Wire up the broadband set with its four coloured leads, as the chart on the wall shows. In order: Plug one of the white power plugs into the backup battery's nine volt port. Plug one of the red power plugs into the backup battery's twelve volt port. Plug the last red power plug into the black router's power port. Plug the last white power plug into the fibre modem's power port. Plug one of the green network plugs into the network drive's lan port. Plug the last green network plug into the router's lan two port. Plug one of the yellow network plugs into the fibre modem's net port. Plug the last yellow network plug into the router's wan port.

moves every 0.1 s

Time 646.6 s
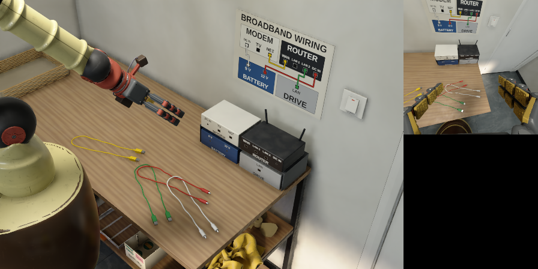C538 R474706533560574531562483423132e363585473

R499498498500500500460
R502498497499498500460
R506498495498494500460
R513498491495488500500
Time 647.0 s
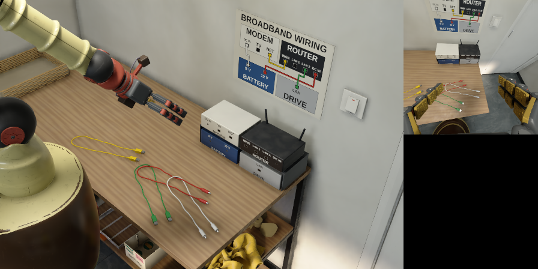C538 R476706532558575534566481428132e364586474

R519497487492481500500
R523497484489475501460
R524497482486471502460
R524497481484469503460
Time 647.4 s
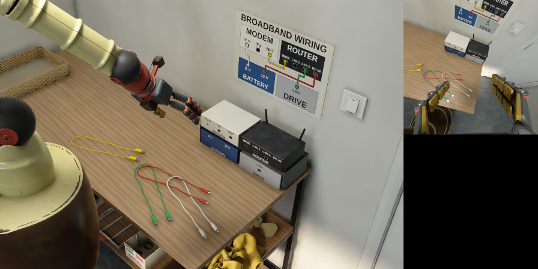C538 R485705526541582540589474462103e372586481

R523497481482470504460
R521497482481471505460
R519497484480471506460
R517497485479472507466
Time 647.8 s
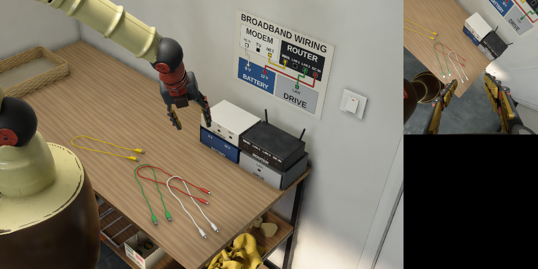C538 R495705519518594529597478511066e392582484

R515497487478474507500
R512497491480478507500
R509497494482483507500
R505497496487489505500
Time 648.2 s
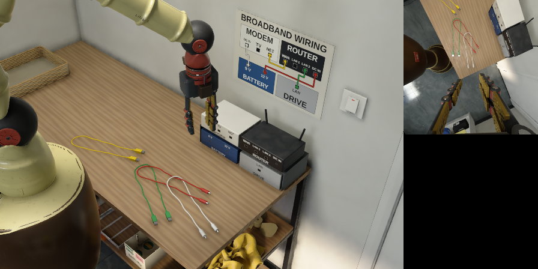C538 R500704516502600505590496544046e408582489

R502498498492493503500
R500498499
R500498500499498500500
hold
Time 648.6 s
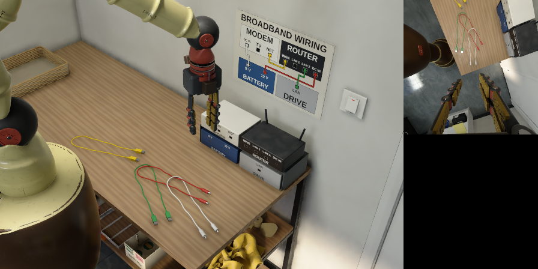C538 R500704515500600501588500548046e411583491

hold
hold
hold
R498498499
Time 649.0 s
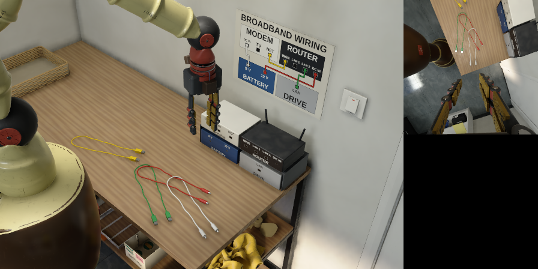C538 R501704516500600500588500548046e411583491

hold
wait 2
R499498499
hold
R499499499e503504501
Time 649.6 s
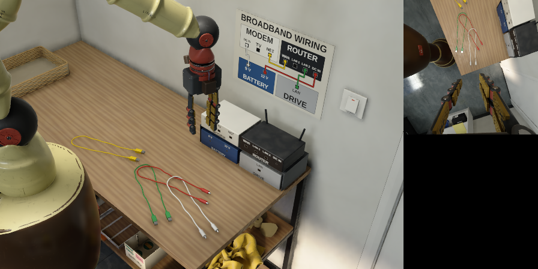C538 R500704516500600501588500548046e411583491

R499502499e503507501
R498505499e503509501
R499508499e503512501
R499512499e504515502
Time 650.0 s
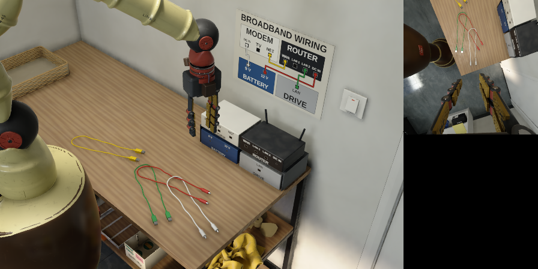C538 R500707516500600501588500548046e410586491

R499516499e504519502
R499518499e503521502
R499521499e503525501
R499524499e503527501
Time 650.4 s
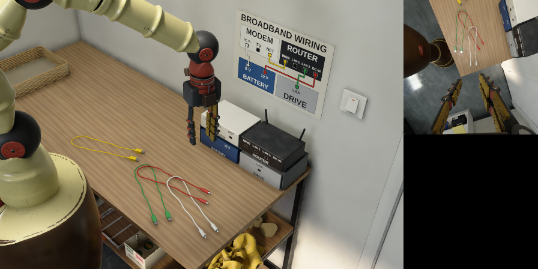C538 R500715516500600500588500548046e411594491

R499526499e504527502
R499528499e505526502
R499525499e504525502
R499523499e504525501
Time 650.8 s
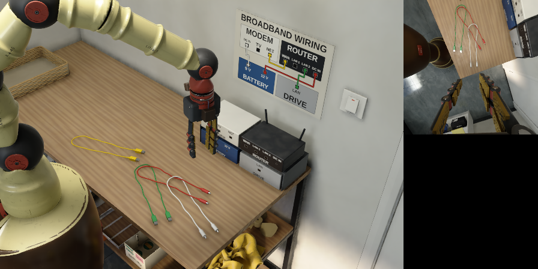C538 R500727515500600500588500548046e411605491

R499520499e503524501
R499521499e503524501
R499522499e504524502
R499521499e504524502
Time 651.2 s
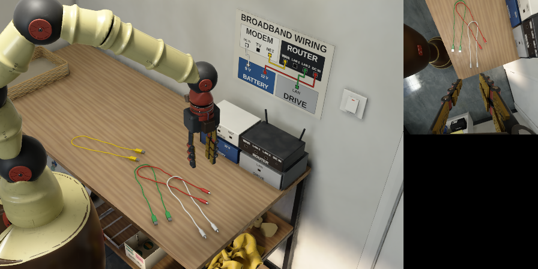C538 R500737515500600501588500548046e411615491

R499521499e503524502
R499521499e503524501
R499521499e503524501
R500521500e503524502
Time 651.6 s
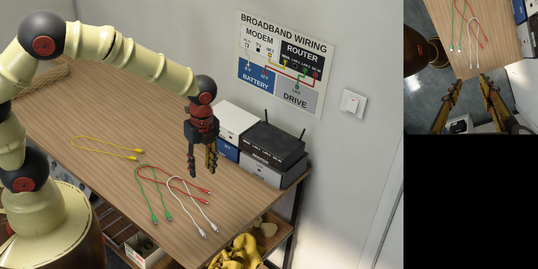C538 R500746515500600501588500548046e411624491

R499520500e503524501
R499521499e503523501
R499520499e503522501
R499520499e504522501
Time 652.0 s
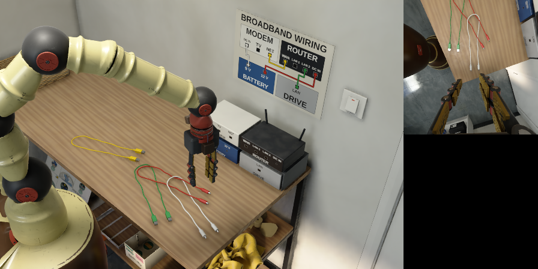C538 R500754515500600501588500548046e411634491

R499519499e503522501
R499519499e503522501
R499518499e503522501
R500520500e504522502
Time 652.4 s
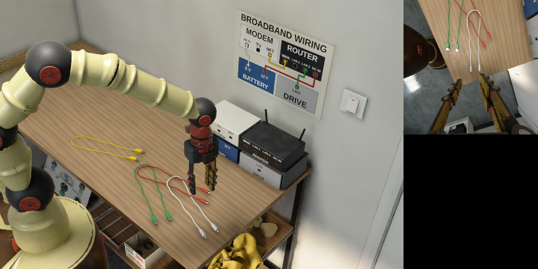C538 R500764515500600501588500548046e411643491

R500520499e504522502
R499519499e503521501
R499517499e502521501
R499519499e503521501
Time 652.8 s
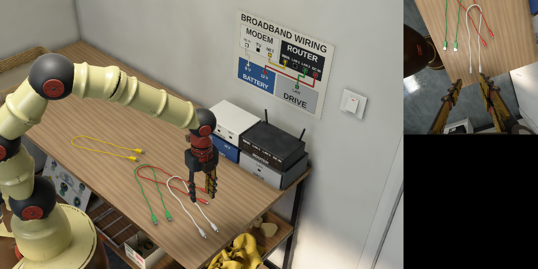C538 R500773515500600501588500548046e411651491

R499519499e503521501
R499518500e503520501
R499516500e502520501
R499517499e502520501
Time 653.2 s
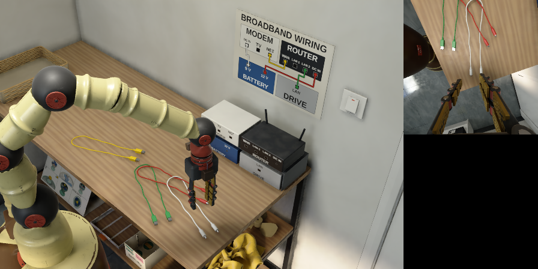C538 R500781516500600501588500548046e411659491

R499518499e503520501
R499518499e503520501
R499518499e503520501
R499517499e503520501
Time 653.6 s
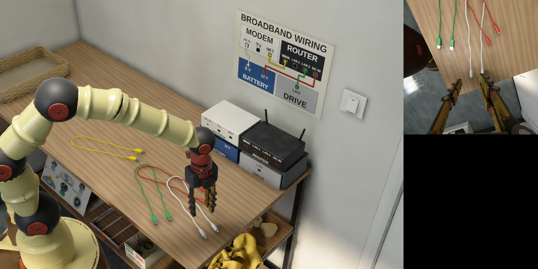C538 R500789515500600501588500548046e411667491

R499516500e503519501
R500516500e503519501
R499517499e503519501
R499517499e503519501
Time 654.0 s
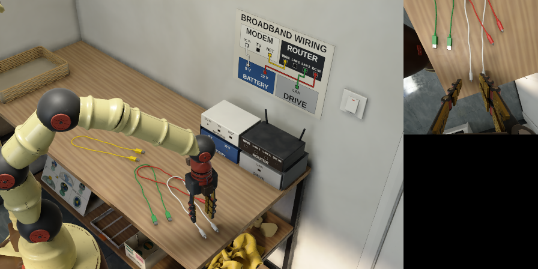C538 R500796516500600501588500548046e411675491

R499515499e502518501
R499513499e502518501
R499510499e501517501
R499507500e501513501
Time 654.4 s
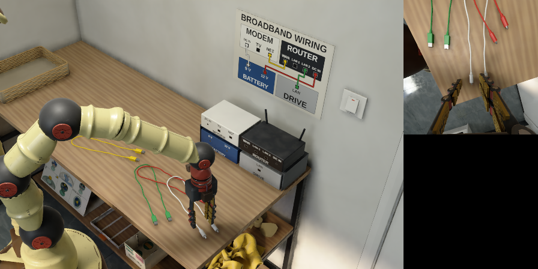C538 R500803515500600501588500548046e411682491

R500503500
hold
hold
hold
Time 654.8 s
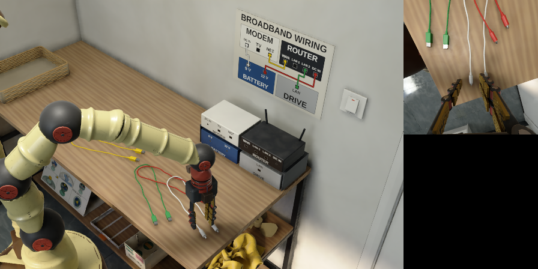C538 R500804515500600501588500548046e411683491

hold
R498505500499500500475
R498511502
R498518502
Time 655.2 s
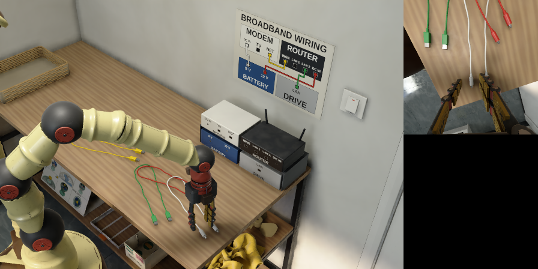C538 R500807516500600500588500548046e412684491

R499521501
R499519500
R500514500500500499460
R499508500500500499462
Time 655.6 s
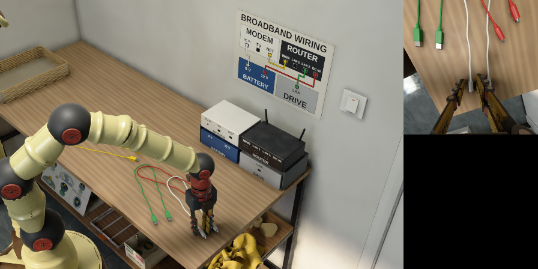C538 R500815516500600499588500548026e415686492

R499503499
R499501499
hold
hold
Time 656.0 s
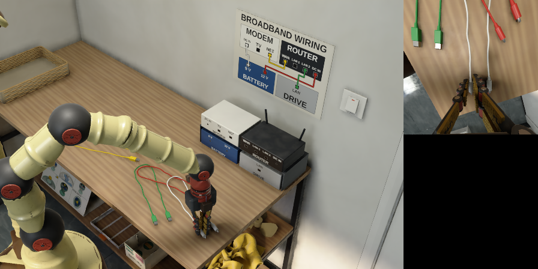C538 R500815516500600500588500548011e415687492

hold
R499493501
R499484503500499500500
R498470506500495500500
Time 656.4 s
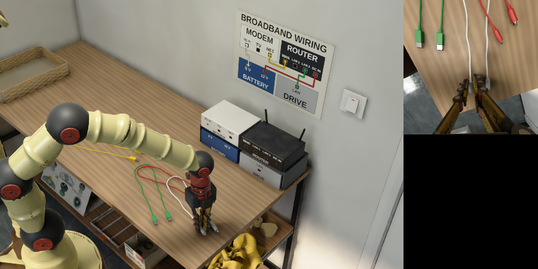C538 R500813517500600499587500549011e414686492

R497460509500490500500
R497453514500486500500
R497452519500483501500
R496457528500480501500
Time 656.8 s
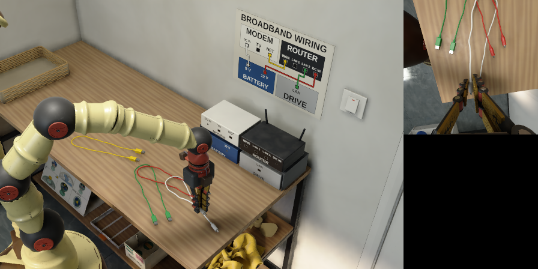C538 R499793524501600499574500567011e407681492

R495465537500478501500
R494476544500477501500
R494485548500476501500
R494492550501475501500
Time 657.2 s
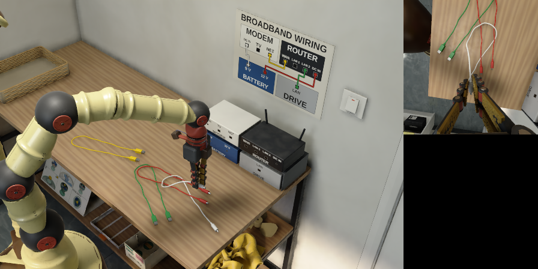C538 R496784544500600498547501588011e407680496

R493495550501474500500
R493496550501474500500
R493495550501474500500
R494495549501474500500
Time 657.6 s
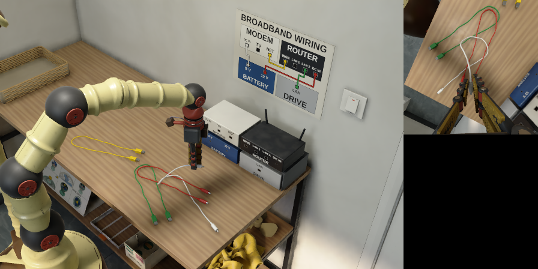C538 R493783565501600499511501599011e411682504

R494496549501474500500
R493495549501474501500
R493496549501474501500
R495499550501475500500
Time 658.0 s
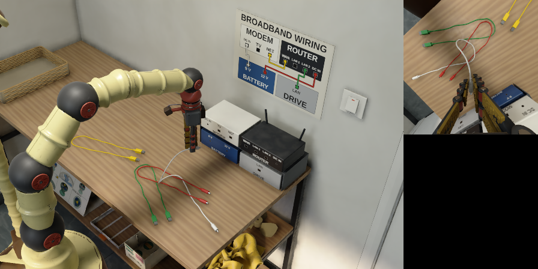C538 R491782584500600499478501597011e416685514

R497503549501476500500
R502513547501477500500
R507523542501478500500
R512534534501479500500
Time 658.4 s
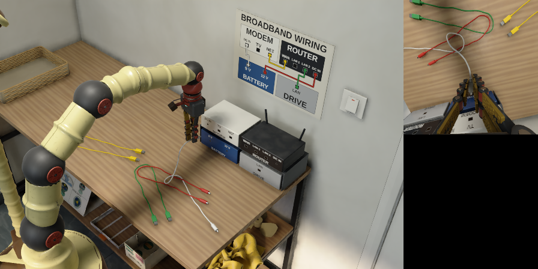C538 R492789606500600499443501582011e422692528

R515537525502482500500
R514536517502486500500
R512530512501490499500
R509520508501494499500
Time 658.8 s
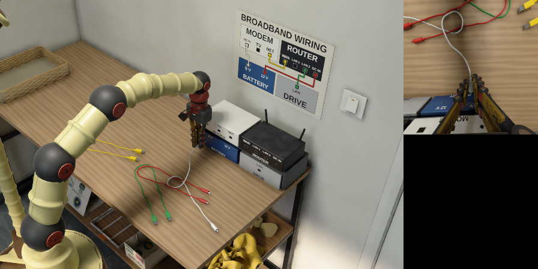C538 R497804614500600499428500570011e430702537

R506512504501497499500
R503505501
R501501499
R500499499
R500499499
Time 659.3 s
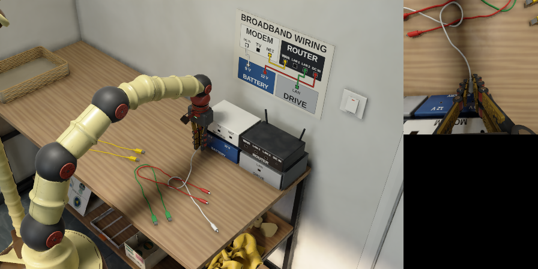C538 R499807615501600500427500569011e431704539

hold
hold
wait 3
R500498497
hold
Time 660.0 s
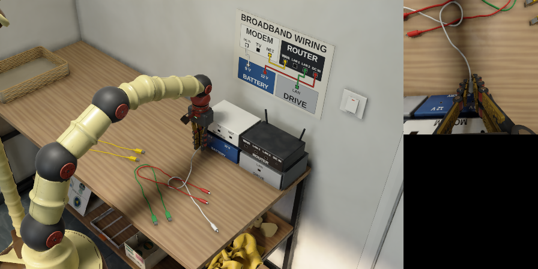C538 R499807615501600500427500569011e431704539

hold
R499497499
hold
hold
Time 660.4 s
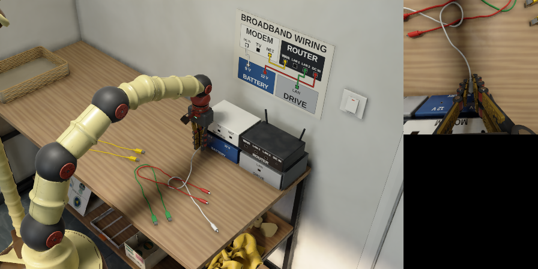C538 R499807615501600500427500569011e431704538

R501498501500499500500
R502499503
R502500504500499500500
R501500503
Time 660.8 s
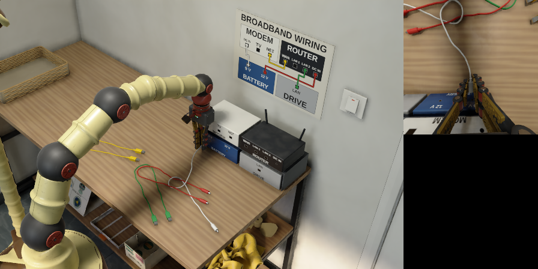C538 R500807616500600500426500568011e432705540

R501498503501499500500
R502498503
R503498503
R503499503
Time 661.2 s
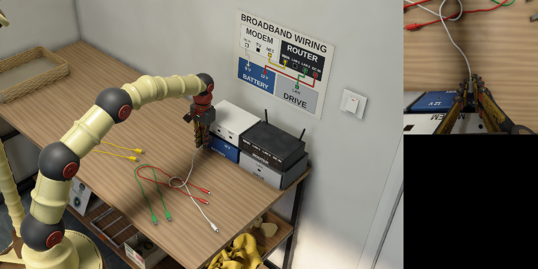C538 R501807618500600500426500567011e433706541

R503498503500499500500
R503498503
R503497503
R503498503
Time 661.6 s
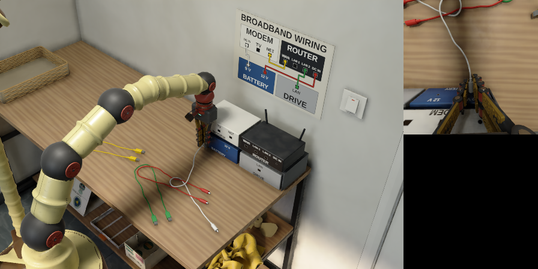C538 R502807620500600500425500566011e434708542

R503498503
R504498504
R505498504
R506498505e506512507
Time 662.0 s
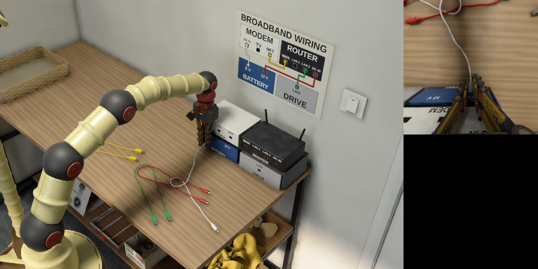C538 R503807621500600500425500566011e436710544

R506498506e506512507
R506498506e507510506
R507497507e505508507
R499497499501500499500
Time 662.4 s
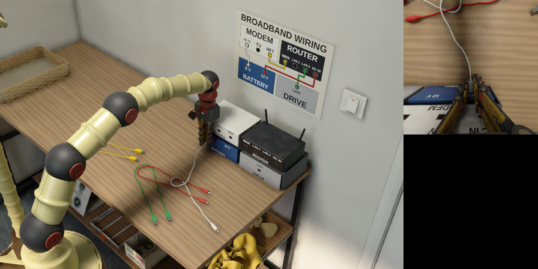C538 R504807622498600498425500566011e438713546

hold
hold
R499497498501500500500
hold
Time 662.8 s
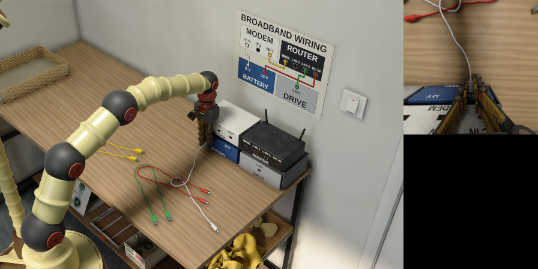C538 R504807622499600500425500567011e436711544

hold
R499496498501500499500
hold
hold
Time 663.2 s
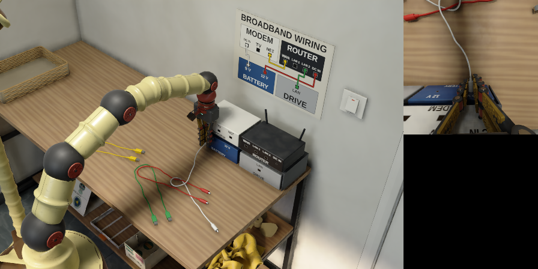C538 R504807622500600501425500567011e436710544

R499498498
hold
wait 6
R499498498500500500514
hold
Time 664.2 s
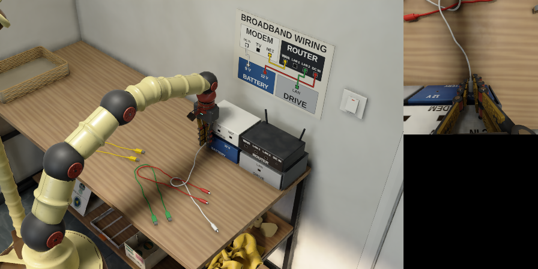C538 R504808622500600501425500566011e436710544

hold
hold
R500499499
hold
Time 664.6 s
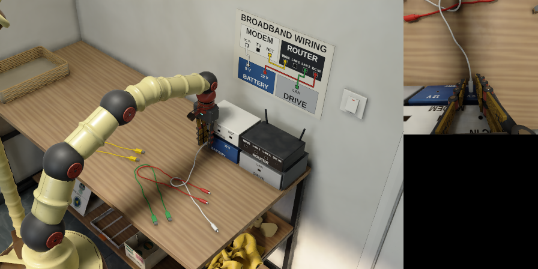C538 R504807622500600501425500566025e436710544

hold
R497493497
R494485493500501500500
R490476487503505498500
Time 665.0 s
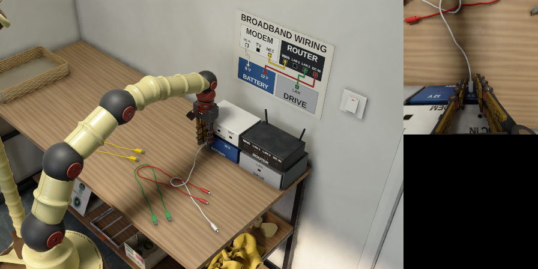C538 R503805621500600501426500567025e435708543

R487471480508511494500
R488471472512517492513
R490478464514523491500
R494488459514527493521
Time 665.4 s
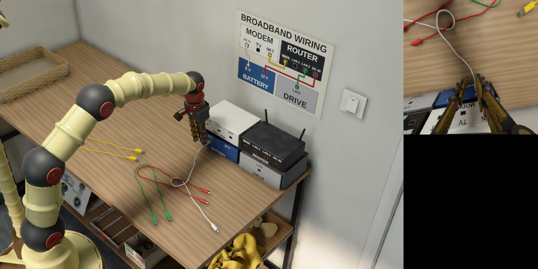C538 R499796612510599512439497579025e421693526

R497495457513530496500
R500498457511531500500
R501499457509533503500
R502499457505533507500
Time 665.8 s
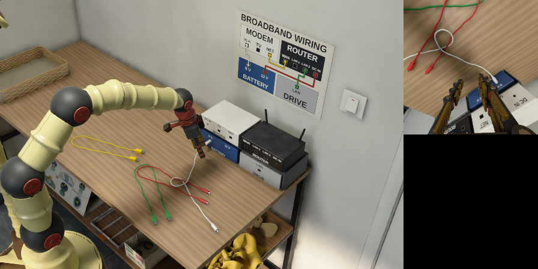C538 R498794592523595522485481597044e411686510

R502501457501533510500
R503505459497532513500
R504510460494530516500
R504515464492526516500
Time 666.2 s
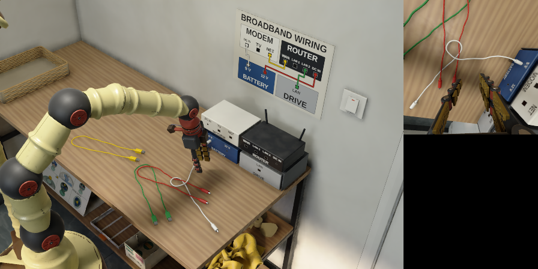C538 R500796575514598512533484593046e413685507

R504520470492521514500
R502520478493514510500
R500516486496507505500
R499509491498503502500
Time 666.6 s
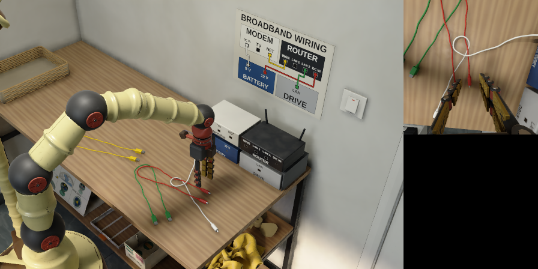C538 R501805566501600501554499584046e422689510

R499504495
R500501498
R500500499
hold
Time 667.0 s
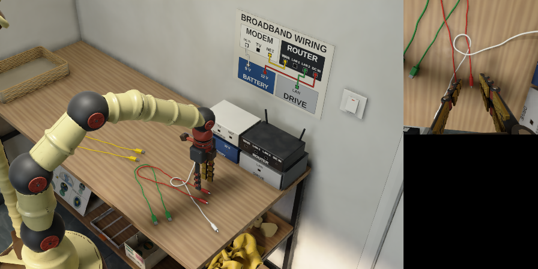C538 R501807565500600500555500583046e423689511

hold
hold
hold
R500503499500500500476
R500508500
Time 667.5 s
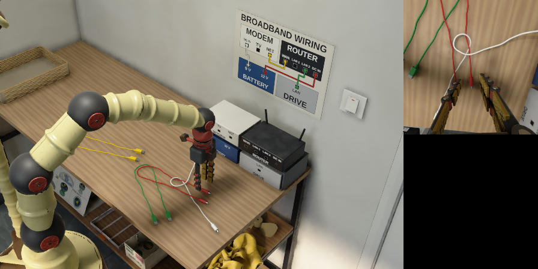C538 R501808565500600500555500583046e423690511

R500514500
R500515500500499500500
R499514499
R499511499500500500461
